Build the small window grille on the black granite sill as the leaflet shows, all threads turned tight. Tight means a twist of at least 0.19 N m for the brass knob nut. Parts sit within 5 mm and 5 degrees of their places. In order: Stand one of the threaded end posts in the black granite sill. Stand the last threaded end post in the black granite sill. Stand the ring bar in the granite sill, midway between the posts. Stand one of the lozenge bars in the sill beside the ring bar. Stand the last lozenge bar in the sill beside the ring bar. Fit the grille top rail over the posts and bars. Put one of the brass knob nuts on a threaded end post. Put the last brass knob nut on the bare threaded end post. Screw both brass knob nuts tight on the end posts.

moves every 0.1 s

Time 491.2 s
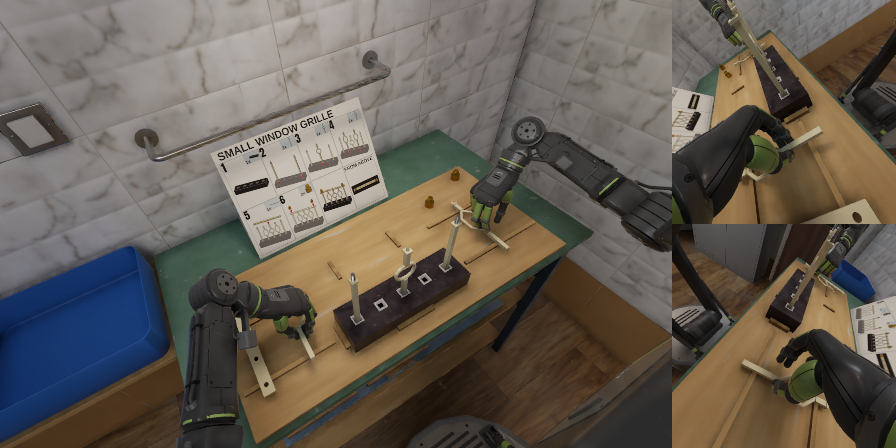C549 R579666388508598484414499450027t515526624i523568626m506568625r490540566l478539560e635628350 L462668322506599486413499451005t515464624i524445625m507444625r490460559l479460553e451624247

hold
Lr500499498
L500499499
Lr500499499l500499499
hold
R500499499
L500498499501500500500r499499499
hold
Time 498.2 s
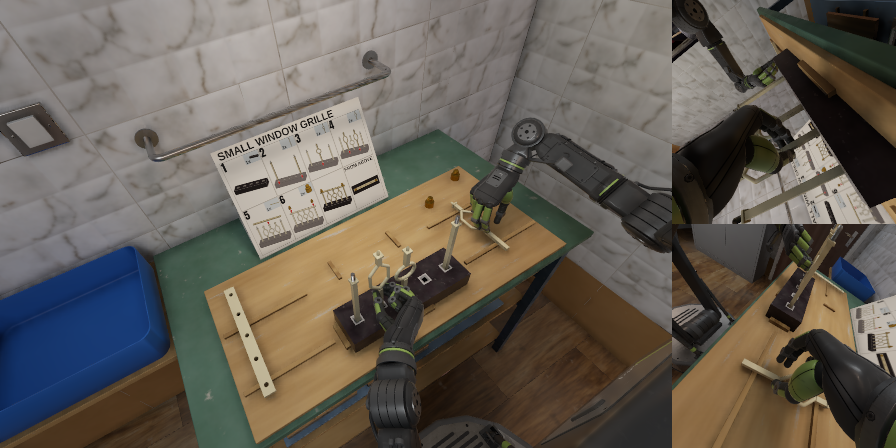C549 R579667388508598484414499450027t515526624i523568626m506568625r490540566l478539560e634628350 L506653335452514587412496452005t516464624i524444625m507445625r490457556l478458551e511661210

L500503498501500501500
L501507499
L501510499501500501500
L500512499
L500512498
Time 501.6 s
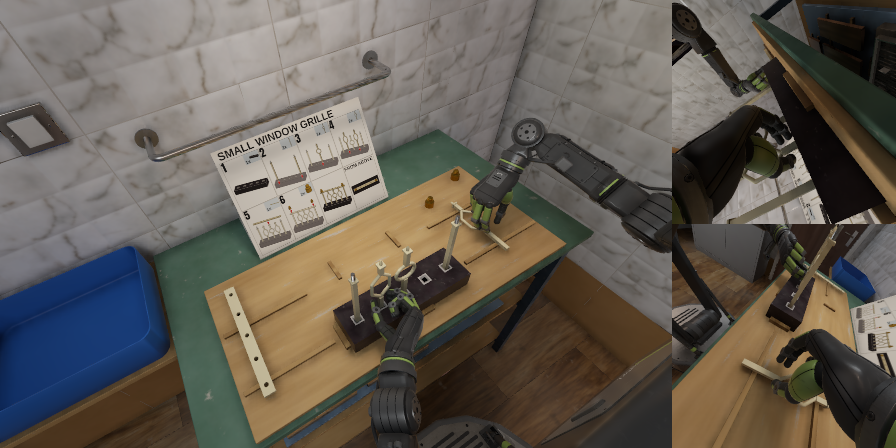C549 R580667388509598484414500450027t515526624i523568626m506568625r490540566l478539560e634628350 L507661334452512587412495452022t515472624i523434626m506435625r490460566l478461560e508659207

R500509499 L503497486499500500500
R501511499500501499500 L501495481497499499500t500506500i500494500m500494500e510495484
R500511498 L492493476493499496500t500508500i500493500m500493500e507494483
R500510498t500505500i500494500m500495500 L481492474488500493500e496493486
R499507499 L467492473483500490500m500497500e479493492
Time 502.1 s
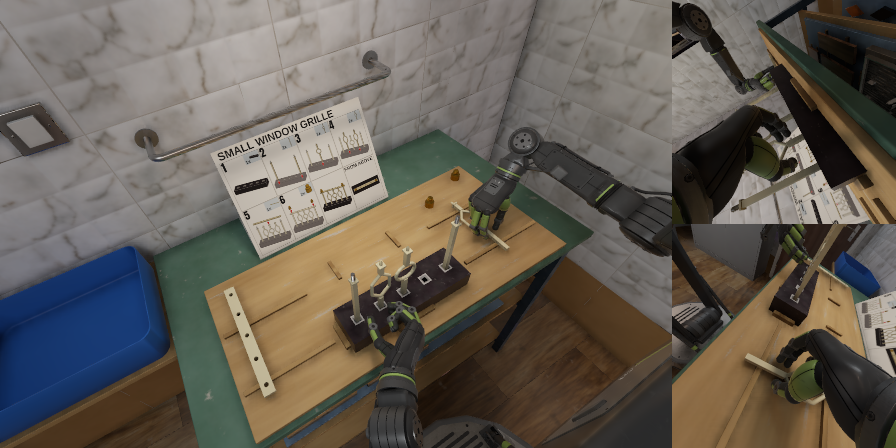C549 R580673388510598484413500450025t515527624i523567626m506567625r490540566l478539560e633630349 L504659323453525585412495452035t515478624i523428626m506428625r490460566l478461560e509656199

R499504500t500505500i500494500m500495500 L457492474479499488500e462492500
Rt500504500i500494500m500495500 L452493479477499487500e449491510
Rt500504500i500494500m500495500 L450495485476500487500e442488519
Rt500504500i500494500m500495500 L447499496476500487500
Rt500504500i500493499m500495500 L445501506476499487500
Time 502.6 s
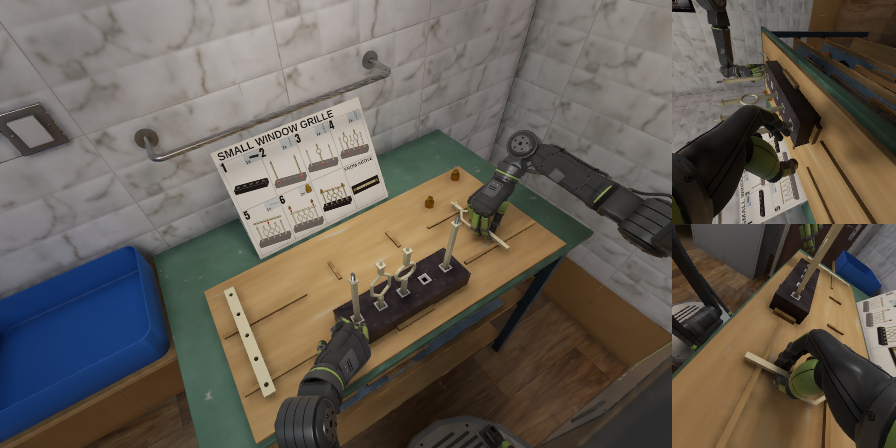C549 R580675388510598484413501450009t515534624i524557626m506558625r490540566l478539560e633630349 L478658314464567564411496454037t515479624i523427626m506427625r490460566l478461560e482650206

Rt500502500i500496499m500495500 L444502513476499487500
Rt500499500i500499499m500495500 L445503516477499487500e457479553
Rt501509497i499495498m500497498r500500499l501500499 L446502516478499488500e466478555
Rt502518494i498492497m499495496r500500497l501500497 L448500515479499489500e472474556
R501498499t502525490i497489496m499492494 L453499513481499490500
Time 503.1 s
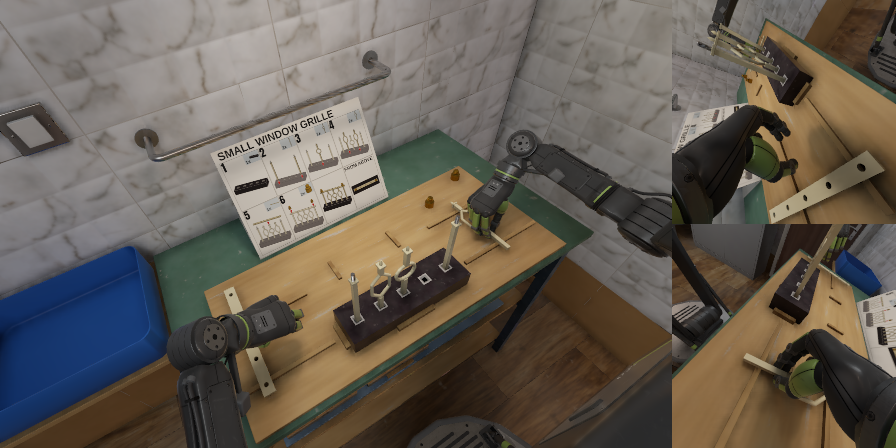C549 R580675388510598484413501450006t515534624i524555625m506555625r490540565l479539559e633630349 L449661320483594528412498453037t515479624i523427626m506427625r490460566l478461560e460638233

R501497499m499491495r500500497l501500497 L459500511483499491500
R500495498t502522491i498488495r500500497l501501497 L463502509485499492500
R500492498t503521492 L469506508487500494500
R501489499m500490495r500500497l500500498 L478509505490500495500
R501486500r500501497l500500498 L488509502
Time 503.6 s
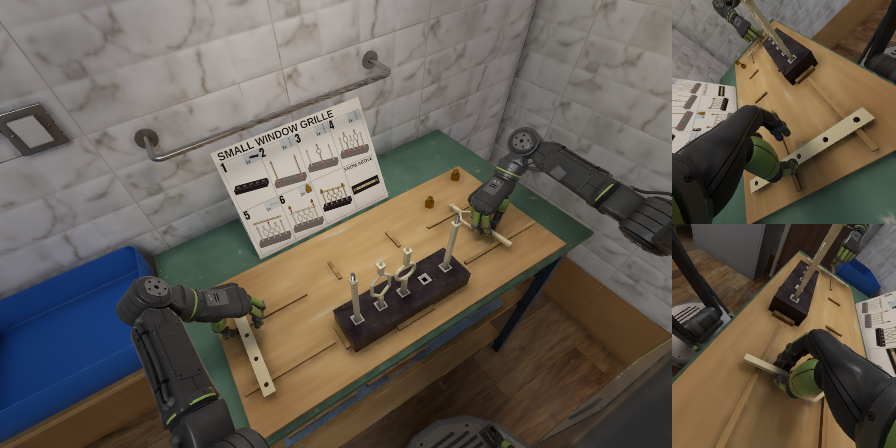C549 R580672388510598484413501450005t515536624i525554625m506556625r490540561l479540554e634629349 L431665324498600502412499453037t515479624i523427626m506427625r490460566l478461560e454623258

R500485499 L496507499
R500487498 L500504499500500501500
R501491498i496489496r500501498l500501498
R501495499
hold
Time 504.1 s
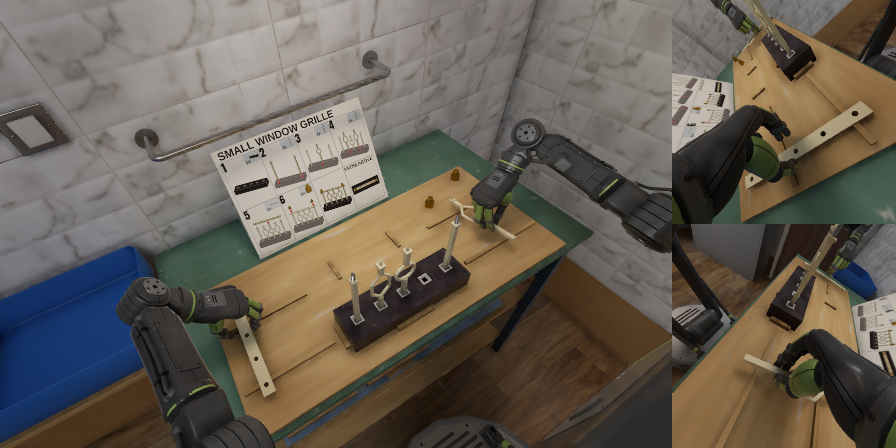C549 R580667388510598484413501450005t515536624i524555626m507556625r490541557l478541552e635628350 L430667324498600500412499453037t515479624i523427626m506427625r490460566l478461560e454622259

Rm498489494r500501499l500501499
R500499499
hold
hold
L501498498
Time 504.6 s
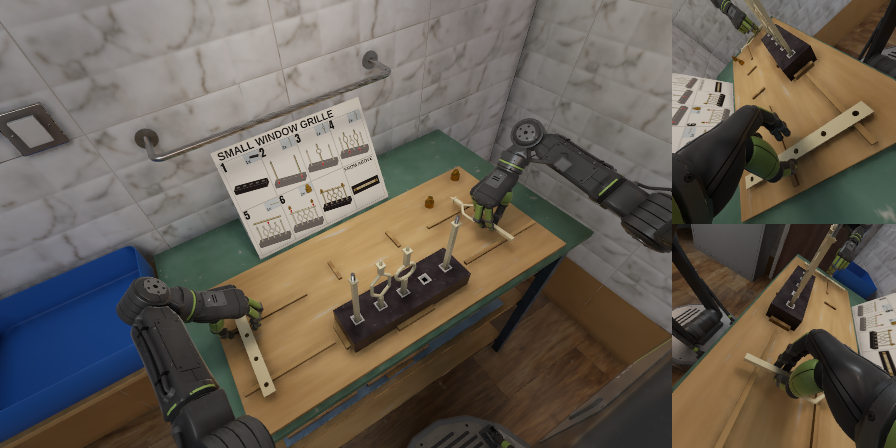C549 R580667388510598484413501450005t515536624i523555626m505556625r490542556l478542551e634628350 L430667324498600501412499453037t515479624i523427626m506427625r490460566l478461560e454622259

hold
L501499499
hold
hold
R500496498501500501500
R500493497503500502500
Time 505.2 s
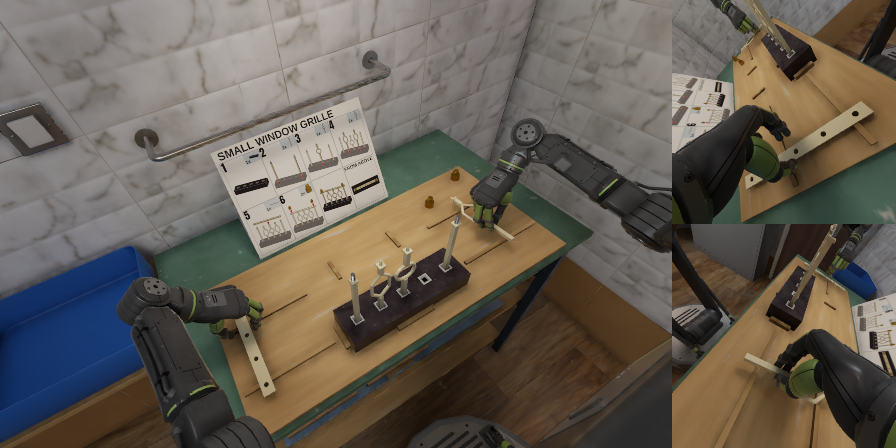C549 R580667388509598484413500450005t515536624i523555626m505556625r490542556l478542551e635628350 L430667324498600501412499453037t515479624i523427626m506427625r490460566l478461560e454622259

R499491495505500503500
R499490492508500505500
R497489489511500507500
R496489486513500509500
R496490484515500510500
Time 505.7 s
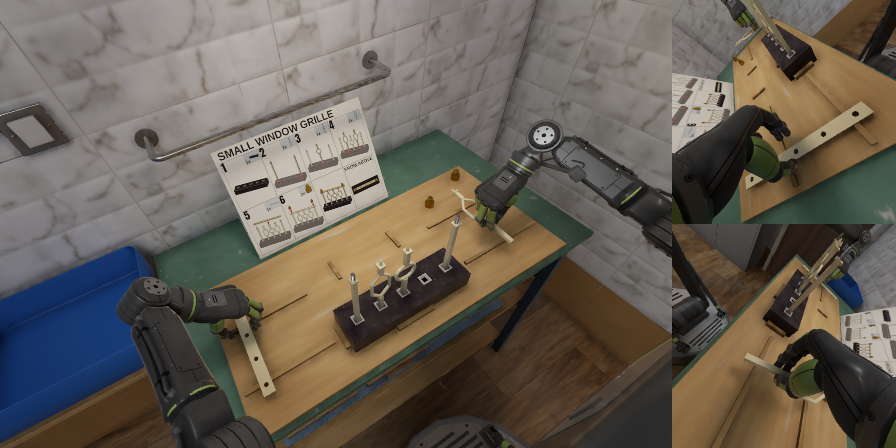C549 R578663385501600499413500450005t515536624i523555626m505556625r490542556l478542551e644630344 L430667324498600501412499453037t515479624i523427626m506427625r490460566l478461560e454622259

R496491484516500510500
R496491485515500510500
R495491485515500510500
R495492485516500510500
R496492484516500510500
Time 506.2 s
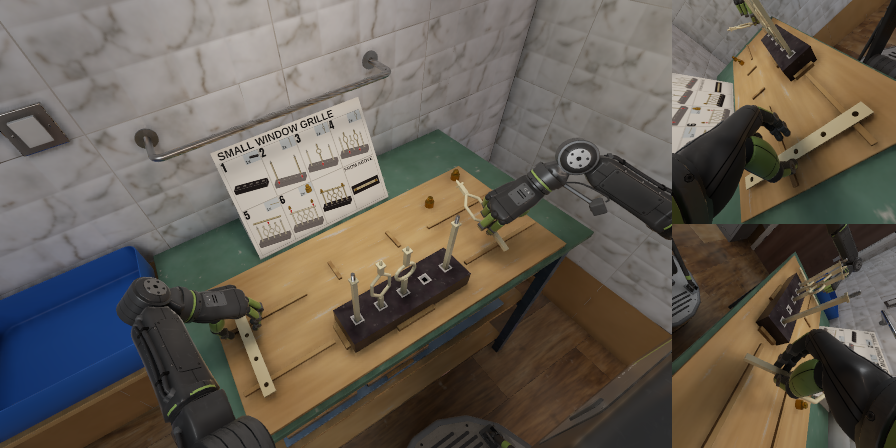C549 R574658378482594527414498450005t515536624i523555626m505556625r490542556l478542551e657633332 L430667324498600501412499453037t515479624i523427626m506427625r490460566l478461560e454622259

R496492484515501510500
R495492485515500511500
R495493485516500511500
R495493485516500510500
R495493485516500510500
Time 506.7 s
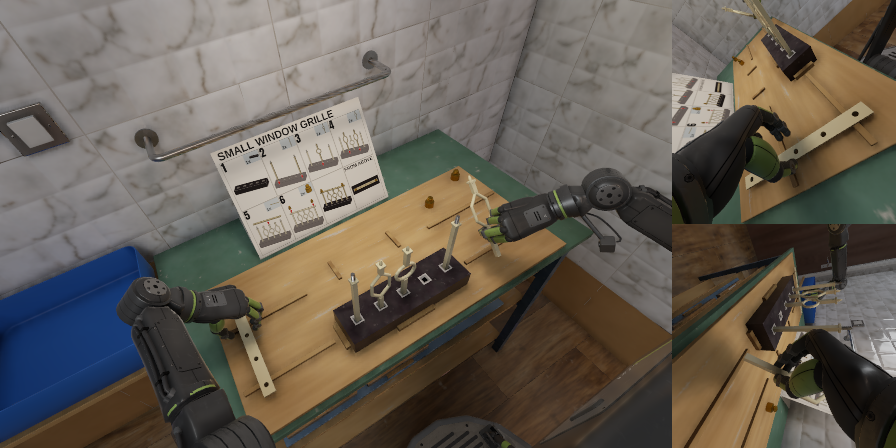C549 R570653370464575556414496449005t515536624i523555626m505556625r490542556l478542551e665637316 L430667324498600501412499453037t515479624i523427626m506427625r490460566l478461560e454622259

R495494485515500510500
R495494485515500510500
R495493486516500510500
R495493486516500510500
R494494486516500510500
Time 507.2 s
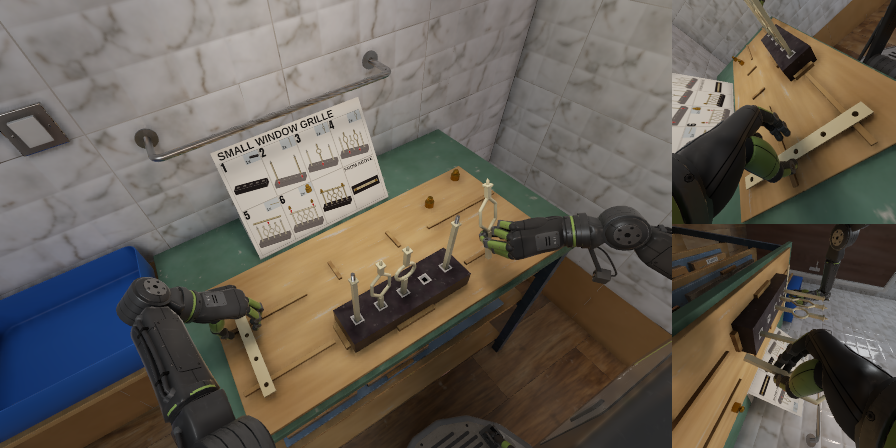C549 R567649363452547574415495447005t515536624i523555626m505556625r490542556l478542551e667642298 L430667324498600501412499453037t515479624i523427626m506427625r490460566l478461560e454622259

R493495485515500509500
R490496484513500508500
R485496483511500507500e490511479
R480498481508500505500
R474500479504500503500
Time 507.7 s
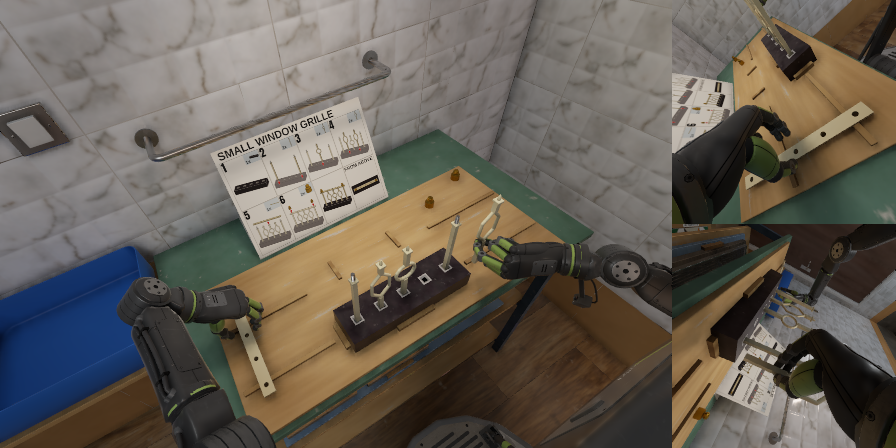C549 R559647355447522582416495447005t515536624i523555626m505555625r490542556l478542551e663647285 L430667324498600501412499453037t515479624i523427626m506427625r490460566l478461560e454622259

R469500478
R466500482e457524482
R465499488e454522486
R466500495e457518495
R470501501e467514507
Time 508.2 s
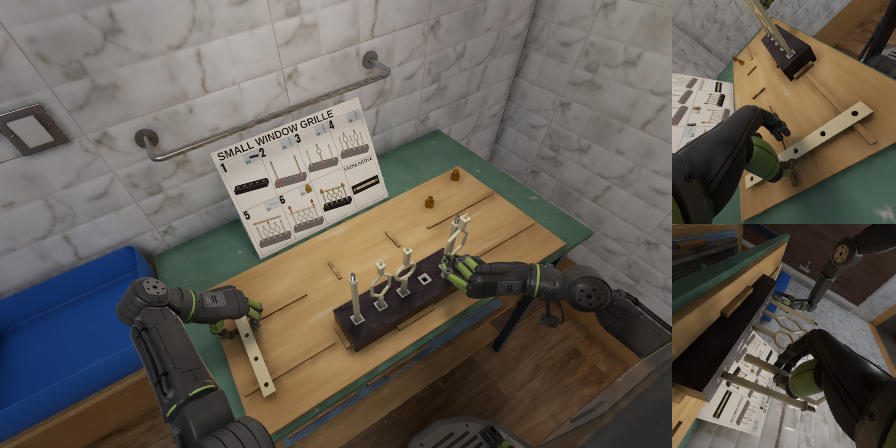C549 R541647347447521582416495447005t515536624i523555626m505555625r490542556l478542551e641659277 L430667324498600501412499453037t515479624i523427626m506427625r490460566l478461560e454622259

R477501504e481508514
R485502504e488505513
R492502502
R498502501
R501501500
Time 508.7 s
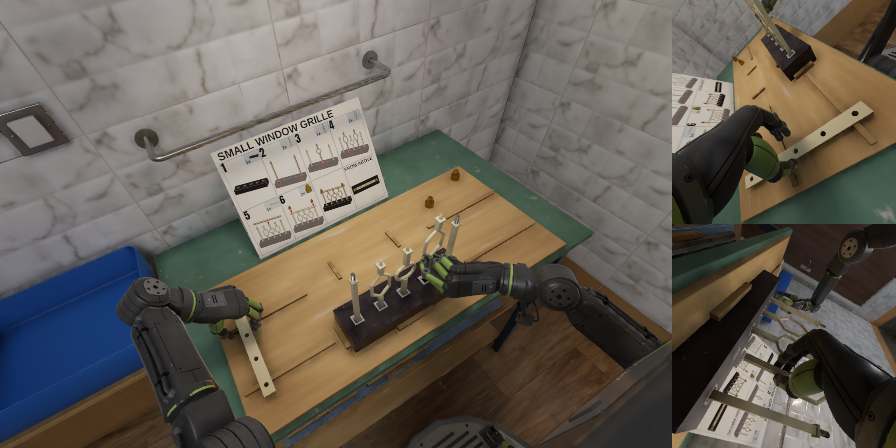C549 R532649349447521582416495447005t515536624i523555626m505555625r490542556l478542551e634662281 L430667324498600501412499453037t515479624i523427626m506427625r490460566l478461560e454622259

hold
Rt502521492i498487494m500491495r499501499
hold
hold
hold
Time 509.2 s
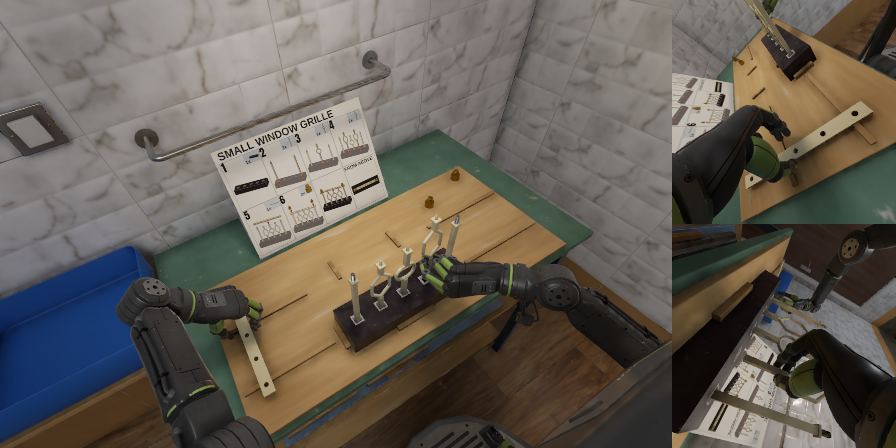C549 R533649349447521582416495446005t515535624i525554625m506556625r490543556l478542551e635661281 L430667324498600501412499453037t515479624i523427626m506427625r490460566l478461560e454622259

hold
R502499500
hold
hold
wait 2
R500501499500501500500
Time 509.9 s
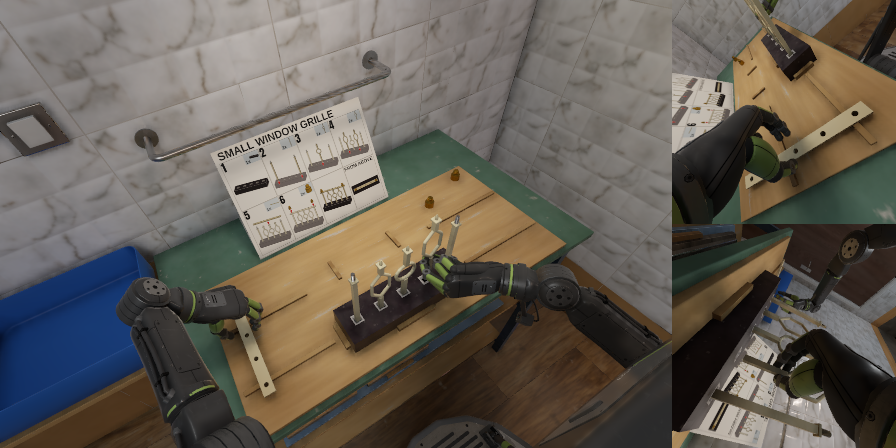C549 R533649349447521582416495446005t515535624i525554625m506556625r490543556l478542551e635661281 L430667324498600501412499453037t515479624i523427626m506427625r490460566l478461560e454622259

R500503500
R499505500501502500500e502499500
R500506500e505498503
R501506500e505499503
R501504499e504499503
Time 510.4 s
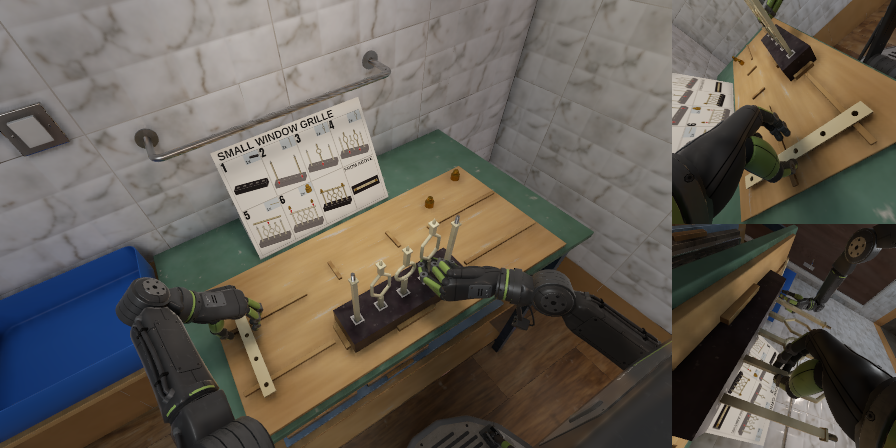C549 R532652349449520583414495448005t515535624i525554625m506556625r490543556l478542551e636661281 L430667324498600501412499453037t515479624i523427626m506427625r490460566l478461560e454622259

R501502499
R501501500
hold
hold
hold
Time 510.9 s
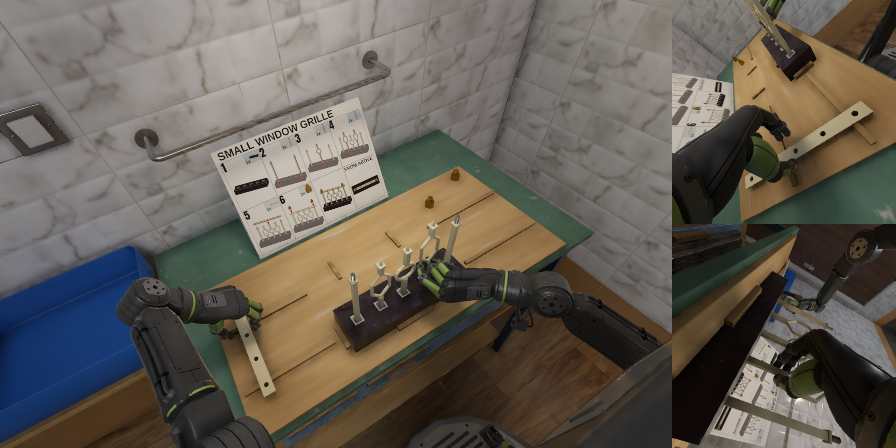C549 R532653349449521583415495448005t515535624i525554625m506556625r490543556l478542551e637661282 L430667324498600501412499453037t515479624i523427626m506427625r490460566l478461560e454622259

R502500499500500501500
R502503499
R502507499
R501510499500500501500
R501512499
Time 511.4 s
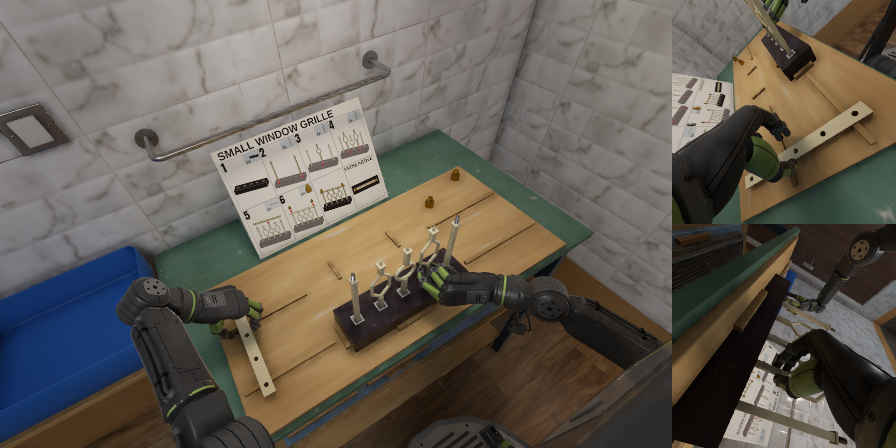C549 R532657349448520583415494448005t515535624i525554625m506556625r490543556l478542551e639660283 L430667324498600501412499453037t515479624i523427626m506427625r490460566l478461560e454622259

R501512500
R502509500
R502506500
R501503499
hold
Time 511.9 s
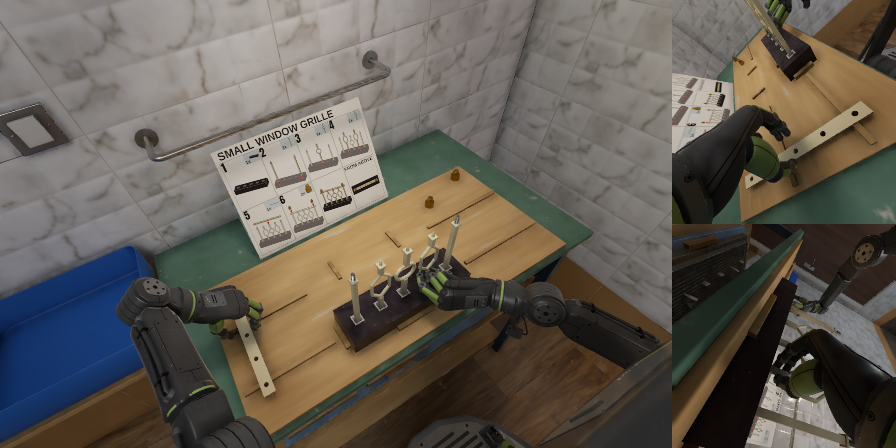C549 R532661349448520583415494448005t515535624i525554625m506556625r490543556l478542551e641659284 L430667324498600501412499453037t515479624i523427626m506427625r490460566l478461560e454622259

hold
hold
Rt502511497i498494498m500495498
R502500499t501500500i500499500m500499500
Rt500498500i500502500m500502500
Rt500496500i500504500m500504500
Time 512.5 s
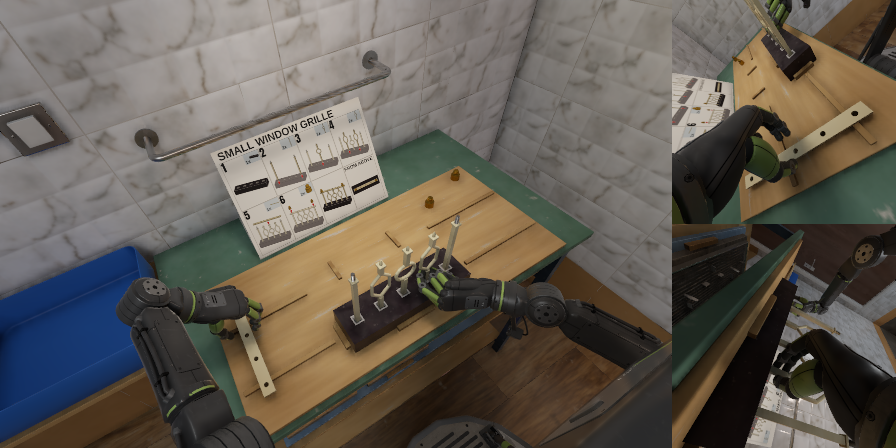C549 R532661349448520583415494448009t514533625i525556625m506557625r490543556l478542551e641659284 L430667324498600501412499453037t515479624i523427626m506427625r490460566l478461560e454622259

Rt500493500i500511500m500509500r500499502l500499501
Rr501497503l501498505
Rt501497500i499507500r500499505l500499504
Rt501500500i499502500r500499503l501498504
Rr500501505l501499505
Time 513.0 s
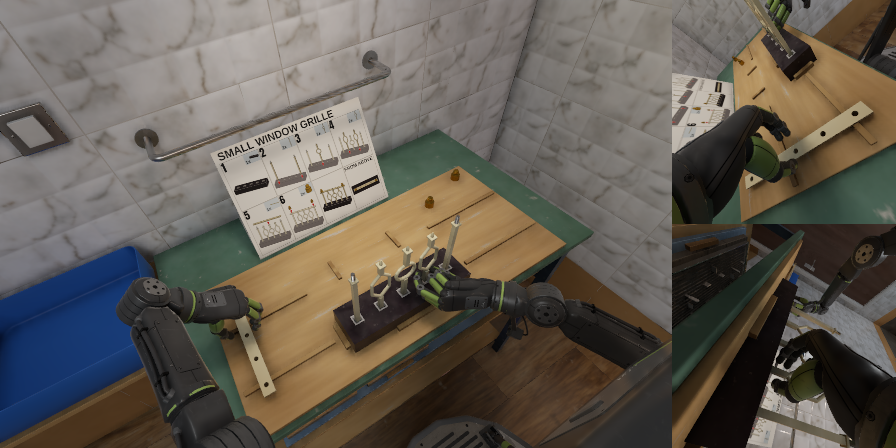C549 R532661349448520583415494448023t515527624i524566625m506565625r490541560l478540555e641659284 L430667324498600501412499453037t515479624i523427626m506427625r490460566l478461560e454622259

Rt500501500r500499505
R502498499r500499505
R503497497r500500502 L501502500500499500500
R505497494r500500501 L501506500
R510496490499501500500 L502510499499499500500
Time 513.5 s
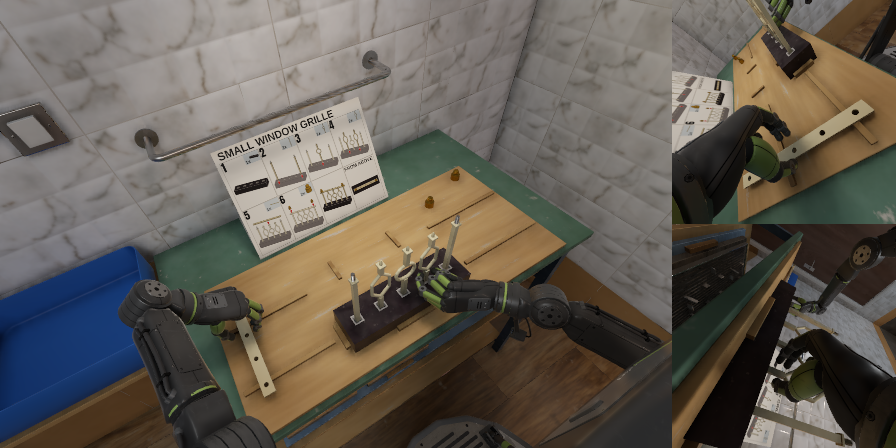C549 R533661348448520583415494448023t515528625i524566625m506565625r490540566l479539559e642659283 L430669324498600501412499452037t515479624i523427626m506427625r490460566l478461560e454623260

R516494488498501500500t500494500i500506500m500506500 L501512499499498500500
R526494492494502498500t500491500i500509500m500509500e515492483 L501511500
R536495500491503497500e519490486 L501509500
R544496510487504496500e524487495 L502506500
R549497518484505495500e527486505 L502504500t500494500i500506500m500505500
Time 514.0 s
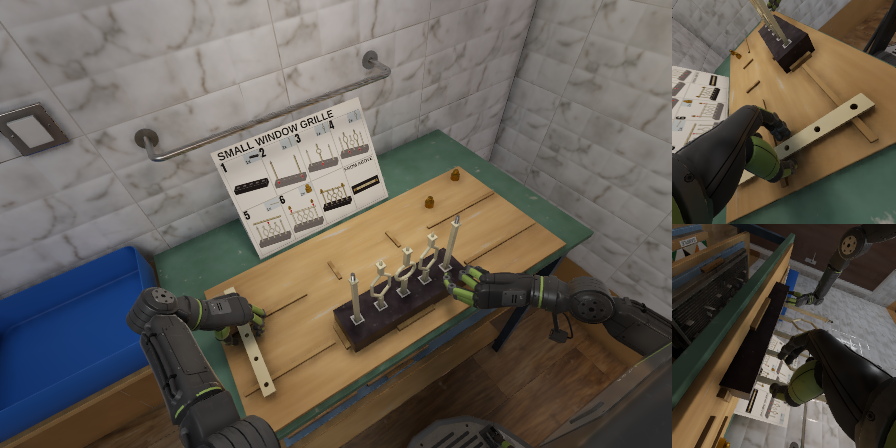C549 R552659347454537581411490454040t515520624i524574626m506574625r490540566l479539559e652654276 L430675324499600500413499450037t515479624i523427626m506427625r490460566l478461560e455624260

R546497524482506495500e522489514
R538498530481506494500e512495524 Li500506500
R523497538479506494500e495504542 Lt500495500i500506500m500505500
R508497546478507493500e481509559 Lt500496500i500506500m500505500
R496497554477507493500e470507572 Lt500496500i500506500
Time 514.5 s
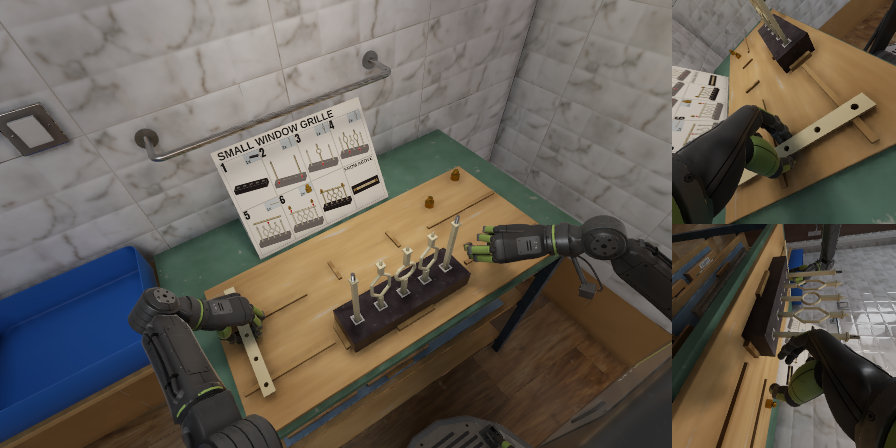C549 R565659368470570565406487470040t515519624i524574626m506574625r490540566l479539559e655653295 L430675324498600500413498450023t515473625i524436626m506435625r490460566l478461560e455624260

R489496558476507493500e463498578 Lt500499500i500502499m500501500
R485496558476507492500e458490576 Lt501489497i499506498m500504498r500499499l501500499
R483495557477507492500e455482570 Lt502478493i498511496m500509496r500500497l501500497
R481495555478507493500e452476563 Lt503470489i498515495m499512495
R479496553479507494500e450470556 Lt503472489r500500497
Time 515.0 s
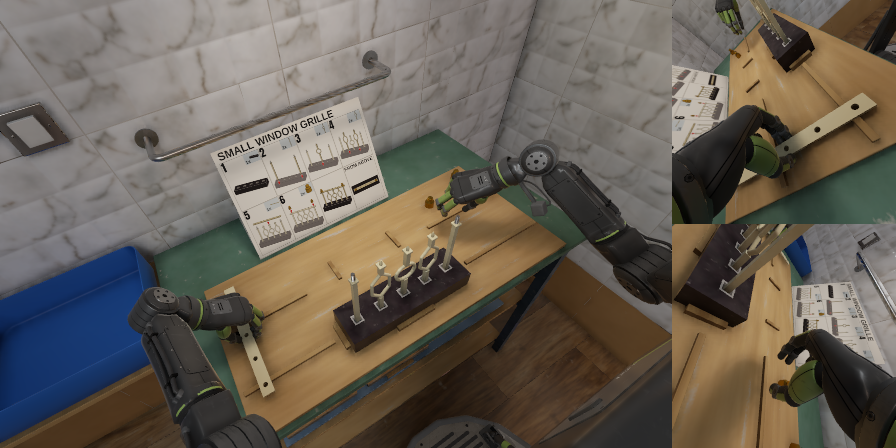C549 R557660398488595529401491488040t515519624i524574626m506574625r490540566l479539559e631646334 L430675324498600500413498450019t515471624i524437626m506436625r490460563l479461557e455624260

R480498547481506494500e452467546 L501498499i498516495m499513495r500500497l501500498
R482499541484505495500 L501497499l501500498
R485502536487504496500 L501494499r500500497l500500498
R487506529489503497500 L501491498i497516494r500500497l500500498
R491509520493503497500 L502487499
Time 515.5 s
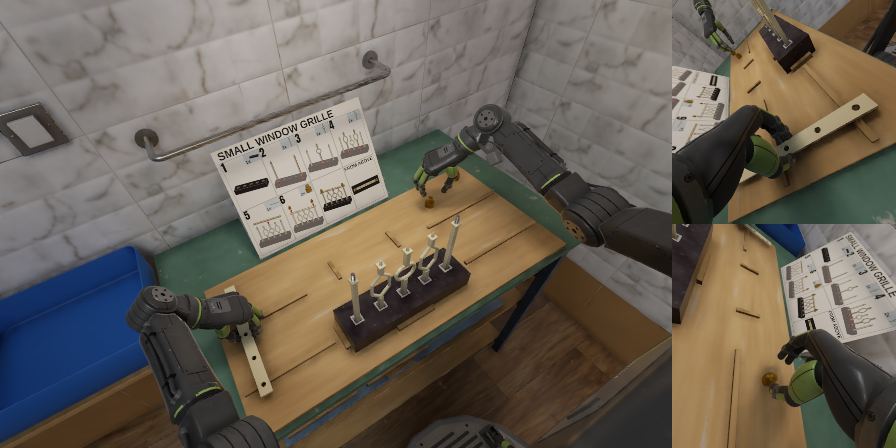C549 R549661416498600503400498498040t515519624i524574626m506574625r490540566l479539559e608627354 L430674324498600499413498450019t515470624i524437626m506436625r490460560l479461554e455624259

R496510510497502498500 L502485499r500499497l500499498
R500508503 L501483499
L501485499
L502490499r500499499l500499498
hold
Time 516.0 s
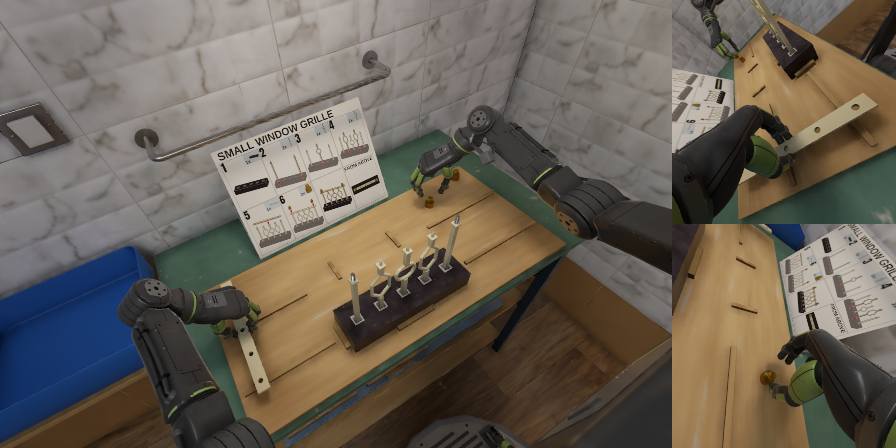C549 R548664419500600500400500500040t515519624i524574626m506574625r490540566l479539559e604623356 L430668324498600500413498450019t515471624i524437626m506436625r490459557l478459552e454623259

R501500499
Lr499498499
R501499498
hold
hold
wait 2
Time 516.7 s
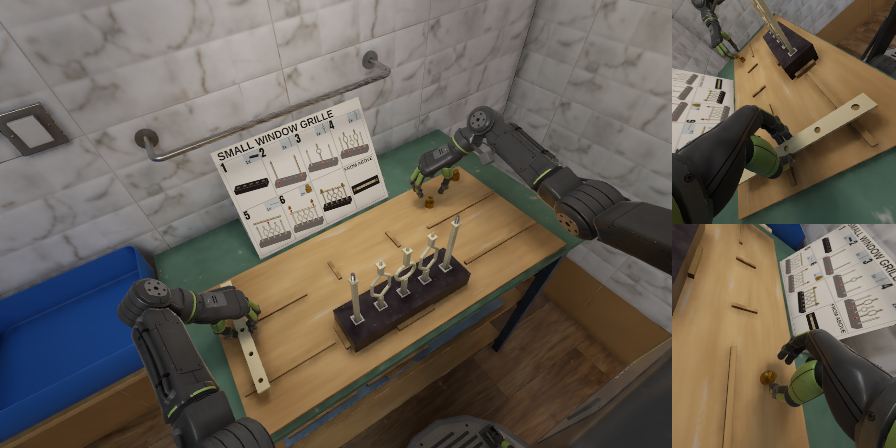C549 R548665419500600500400500500040t515519624i524574626m506574625r490540566l479539559e604623356 L430668324499600500413499450019t515471624i524437626m506436625r490457556l478459551e454623259

hold
L502497500
hold
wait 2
L502495499
L504490499500499501500
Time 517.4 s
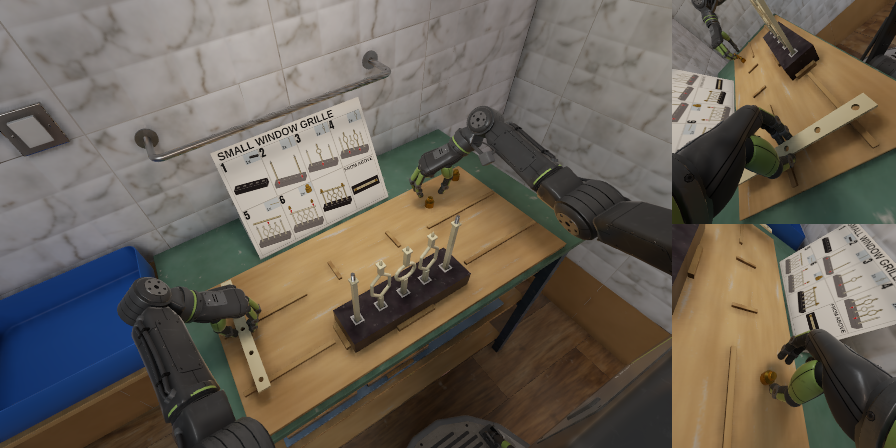C549 R548665419500600500400500500040t515519624i524574626m506574625r490540566l479539559e604623356 L430667325498600500413498450019t515471624i524437626m506436625r490457556l478459551e454623259

L507484500500496501500
L510478501500494500500
L514471502500491500500
L518465502500488500500
L522461503500486500500
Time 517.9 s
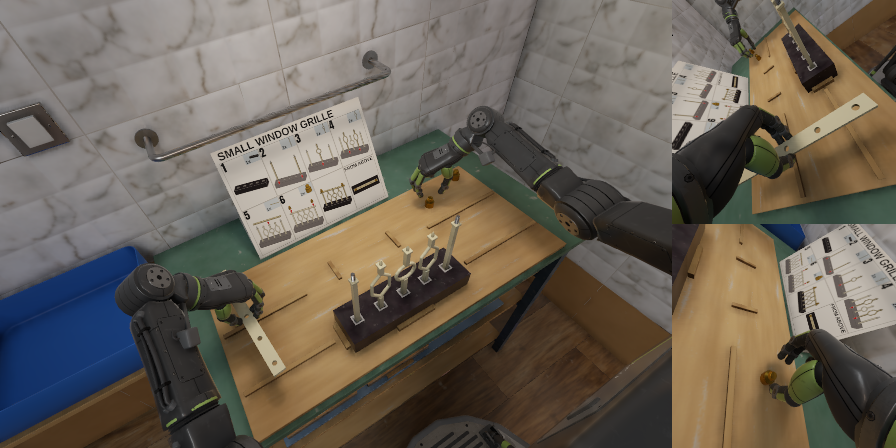C549 R548665419500600500400500500040t515519624i524574626m506574625r490540566l479539559e604623356 L437653326498600499423498437019t514471624i524437626m506436625r490457556l478459551e454625254

L523459504500485500500
L524459505500485500500
L524458505500484500500
L523458505500484500500e495491501
L523458504500484499500e492486501
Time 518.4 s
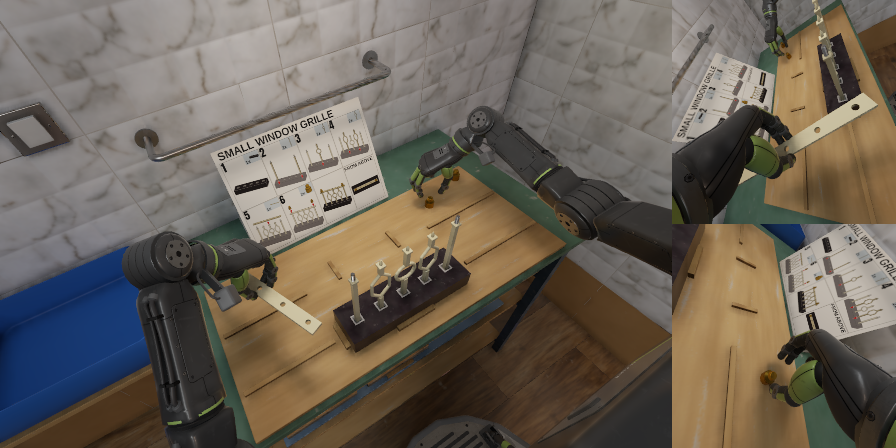C549 R548665419500600500400500500040t515519624i524574626m506574625r490540566l479539559e604623356 L449631329497600499445498417019t514471624i524437626m506436625r490457556l478459551e453624253

L523459504500484499500e494486506
L524459505500484500500e494483509
L525460505500485500500e494480510
L526462505500484500500e493477510
L529465506500484500500e494475512
